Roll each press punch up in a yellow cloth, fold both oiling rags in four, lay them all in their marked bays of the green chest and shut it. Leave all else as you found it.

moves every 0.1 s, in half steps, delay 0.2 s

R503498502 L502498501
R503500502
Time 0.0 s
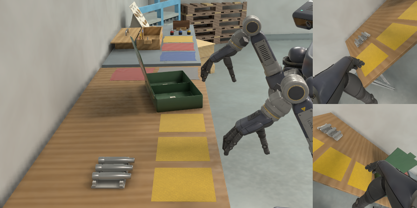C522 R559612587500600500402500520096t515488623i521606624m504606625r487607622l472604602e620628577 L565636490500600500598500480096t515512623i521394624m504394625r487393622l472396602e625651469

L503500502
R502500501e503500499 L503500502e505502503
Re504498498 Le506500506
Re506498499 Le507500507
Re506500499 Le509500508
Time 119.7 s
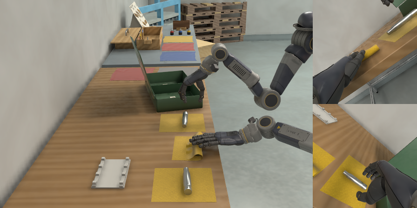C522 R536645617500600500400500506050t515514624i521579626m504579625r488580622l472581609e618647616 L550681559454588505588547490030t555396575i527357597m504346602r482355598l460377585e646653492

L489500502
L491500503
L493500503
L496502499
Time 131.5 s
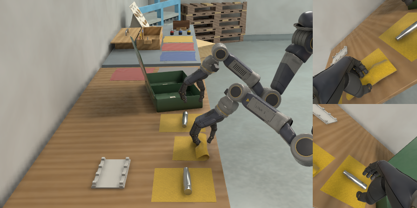C522 R536645617500600500400500506050t515514624i521579626m504579625r488580622l472581609e618647616 L541664559493600501599507490028t515475624i521430626m504434622r487431622l472429609e615643497

Lm500491507
Lm499490507
Li500503499m499489507
Li500504499
L510538499m499488507
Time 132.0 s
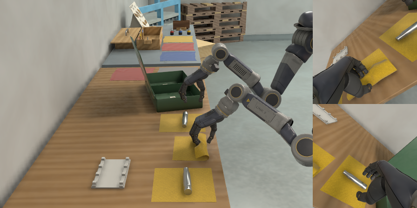C522 R536645617500600500400500506050t515514624i521579626m504579625r488580622l472581609e618647616 L541664559492600501599508490028t515475624i521429626m504434623r487431622l472429609e615643497

L510534499m499487508
L512530501i500505500m499486508
L512524501i500505499
L510518499i500505499
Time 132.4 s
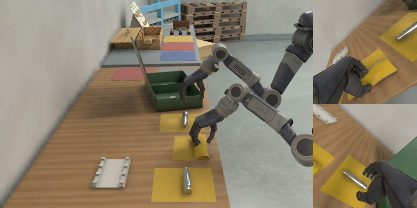C522 R536645617500600500400500506050t515514624i521579626m504579625r488580622l472581609e618647616 L541664559493600500599507491028t515475624i521430626m504434624r487431622l472429609e614643497

L507510500
L506502502i500500501m500489504
L504498501i500498501
L504492501i500497500m501496501
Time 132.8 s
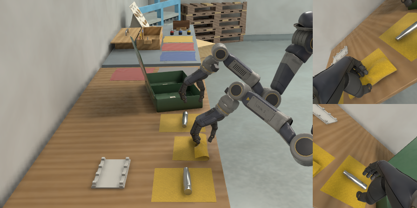C522 R536645617500600500400500506050t515514624i521579626m504579625r488580622l472581609e618647616 L541663559495600500599505491030t515475624i521434625m503426628r487431622l472429609e613643497

L506486502m501504499
L505484503m500508497
L502488501m500510496
L500492500m500508496
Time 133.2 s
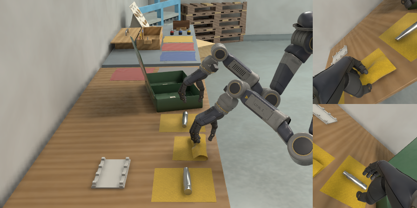C522 R536645617500600500400500506050t515514624i521579626m504579625r488580622l472581609e618647616 L542661559497600500600503490034t515475624i521431625m504421630r487431622l472429609e612642497

hold
Lm500502499
hold
hold
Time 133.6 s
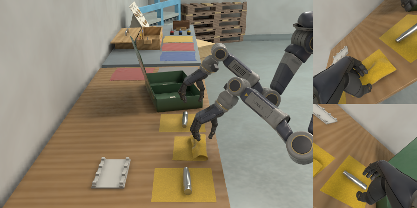C522 R536645617500600500400500506050t515514624i521579626m504579625r488580622l472581609e618647616 L542659559498600500600502490029t515475624i521431625m504431625r487431622l472429609e611641497

L504500501
L504502501e499498494
L504504501
L506502499
L509504501
L511506502
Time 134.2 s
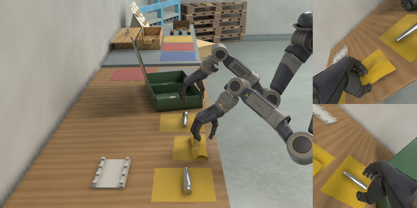C522 R536645617500600500400500506050t515514624i521579626m504579625r488580622l472581609e618647616 L542660559498600500600502491029t515475624i521431625m504431625r487431622l472429609e612641497

L509506501
L510506499
L507506500
L504508501
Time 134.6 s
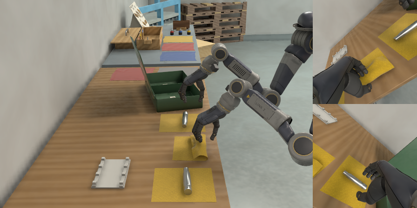C522 R536645617500600500400500506050t515514624i521579626m504579625r488580622l472581609e618647616 L544661559498600500600503491029t515475624i521431625m504431625r487431622l472429609e613642497

L500508500500498500500
L496506499
L494504501
L493500503
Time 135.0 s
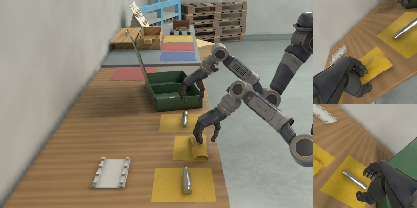C522 R536645617500600500400500506050t515514624i521579626m504579625r488580622l472581609e618647616 L544663559498600500600502491029t515475624i521431625m504431625r487431622l472429609e614643497

L493498503
L494498501
L496498499
L497500501
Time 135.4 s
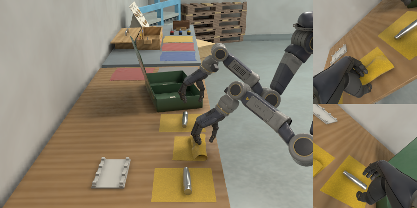C522 R536645617500600500400500506050t515514624i521579626m504579625r488580622l472581609e618647616 L542664559498600500600502491029t515475624i521431625m504431625r487431622l472429609e613643497

L499500502
L499500502
Lm500498501
Li500499501
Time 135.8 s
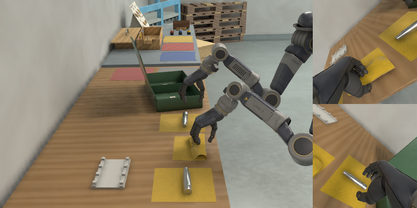C522 R536645617500600500400500506050t515514624i521579626m504579625r488580622l472581609e618647616 L541663559497600500600503491028t515475624i521432625m504432625r487431622l472429609e613642497

hold
hold
L500500500
L497502501i500498500
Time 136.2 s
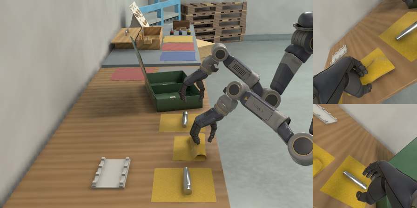C522 R536645617500600500400500506050t515514624i521579626m504579625r488580622l472581609e618647616 L541663559497600500600503491028t515475624i521432626m504432625r487431622l472429609e613642497

L496502499m500498501
L494502501
L493502500
L492504502
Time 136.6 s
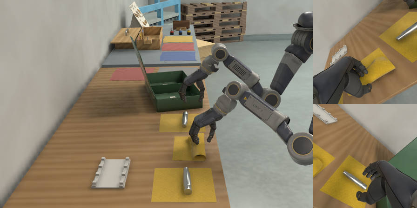C522 R536645617500600500400500506050t515514624i521579626m504579625r488580622l472581609e618647616 L540663559497600500600503491028t515475624i521432625m504432625r487431622l472429609e612642498

L492506502i500498501
L492506502
L494508501
L496508502i500499500
